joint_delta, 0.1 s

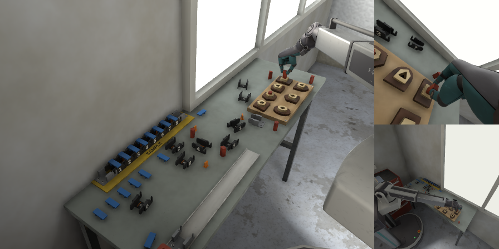R joints 38 78 272 29 -57 -66, 722 -432 74, -4 -9 -100, 96 26 -6, 0, tips 15 34 121, 16 61 122, 7 32 70, -8 29 65, -17 31 57. Torso joints 689. Base. Camera -45 686 761, 64 -46 -62, -59 -81 0

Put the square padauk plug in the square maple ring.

R517492508557482476500t501511497i502489497m500500500r500500499l501500501 B500500500
